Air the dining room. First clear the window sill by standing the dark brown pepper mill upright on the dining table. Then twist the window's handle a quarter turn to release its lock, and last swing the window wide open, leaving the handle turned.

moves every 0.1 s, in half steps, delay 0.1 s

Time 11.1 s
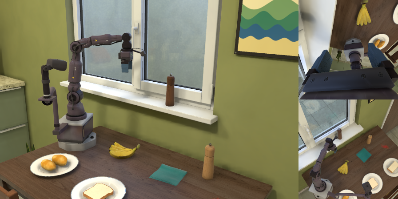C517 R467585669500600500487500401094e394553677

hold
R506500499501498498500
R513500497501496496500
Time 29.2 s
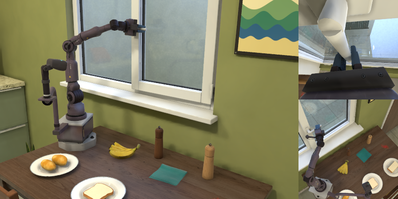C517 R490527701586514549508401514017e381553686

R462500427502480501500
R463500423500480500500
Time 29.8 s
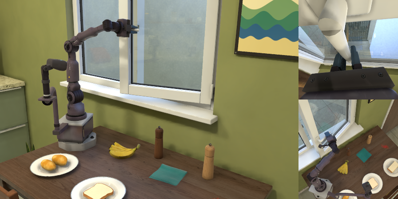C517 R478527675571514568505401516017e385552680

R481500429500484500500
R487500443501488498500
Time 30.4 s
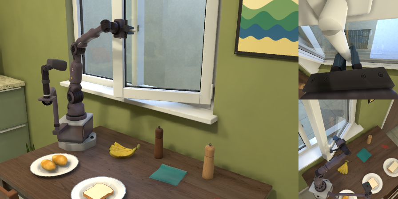C517 R474527658560515579502401517020e397554668

R501504496
hold
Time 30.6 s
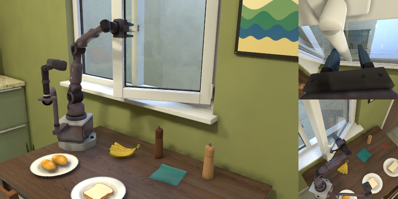C517 R474527658560514579502401516049e398554668

hold
hold
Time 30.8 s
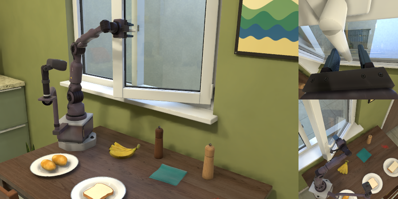C517 R474527658561514578502401516049e397554668

R500502500500500500500
R498502499
R492500494499504502500
R483500486500510503500
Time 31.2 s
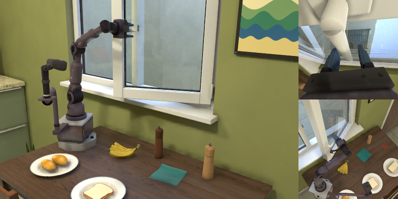C517 R474527658561514578502401516049e397554668

R468502479501520506500
R452504473501528508495
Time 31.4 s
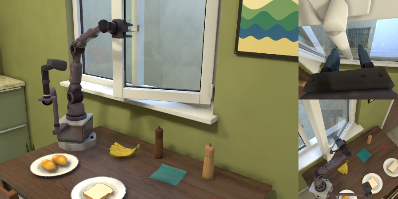C517 R472527656563515576504401516049e396553669

R435506478500534510500
R422508490498536512491
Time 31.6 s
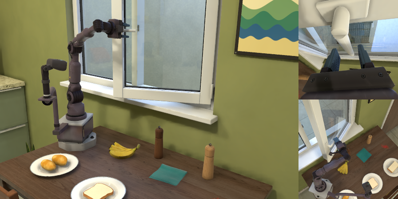C517 R467528653570516569508401515043e391552673

R413510508498536512500e431506583
R408512523498536512489e434516593
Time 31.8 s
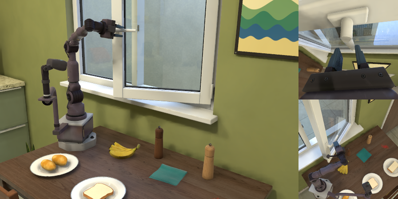C517 R459529652578520559514402514034e384552679

R416512539500538513500e438526600
R427514554500536513485
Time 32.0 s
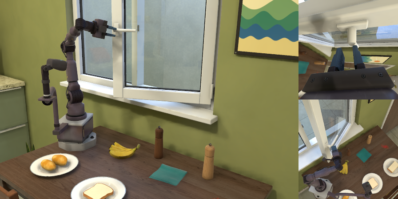C517 R450530654585523548520403512023e376554689

R451514571498536512500
R470514584497536513493
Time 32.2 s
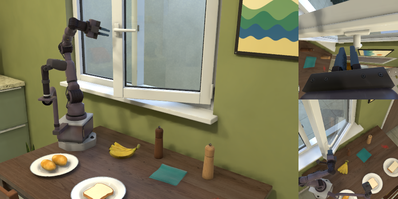C517 R441531660589527536525404508007e370557700

R490516593499536514500e467556587
R503516596500536513500e470558574
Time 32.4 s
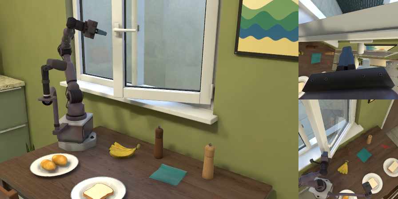C517 R438533669592531523531405505000e366563711

R517514599500536510500e474552559
R529514597500536510500e481542544
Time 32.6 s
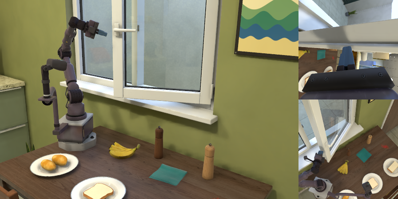C517 R438535679593535510535407501000e363569719

R542512587500534510500e493526528
R549512569500532510500e509510515
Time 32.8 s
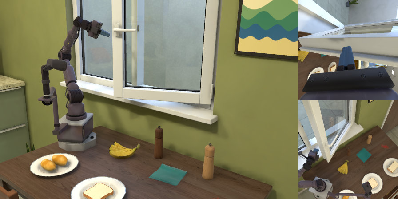C517 R441536689592539497539408496000e361574725

R561508540500530510500e524490502
R568504509501528508500e536476491
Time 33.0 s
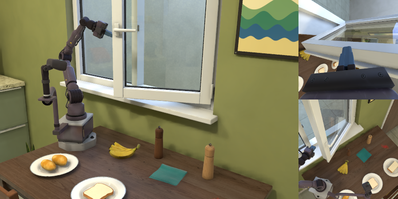C517 R446538697590542486541409492000e361576727

R560502484501522506500e532472483
R541502469500514503500e521474478
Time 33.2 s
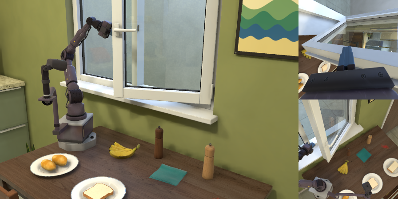C517 R454538699586545476543411487000e365573726

R516502459502508501500e502478473
R498502452503504500500e484482469
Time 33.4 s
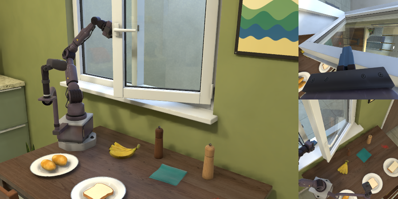C517 R458538695584546471544411485000e368570723

R487504440503506500500e477486468
R485506428504508498500e482488475
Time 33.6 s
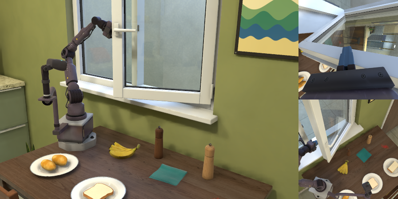C517 R458538691583547471544412483000e366569720

R482508415505508497500e488490480
R481510404507508498500e494490479
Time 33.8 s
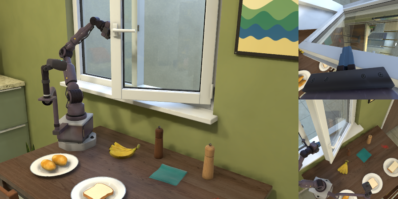C517 R457539684583547469542412481000e364567717

R483512392507510498500e500484474
R484512388507510498500e506482471
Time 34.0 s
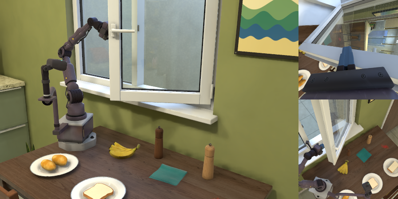C517 R454540674582546467541412478000e364566715

R489512385507510498500e512478466
R492510384508510496500e516476462
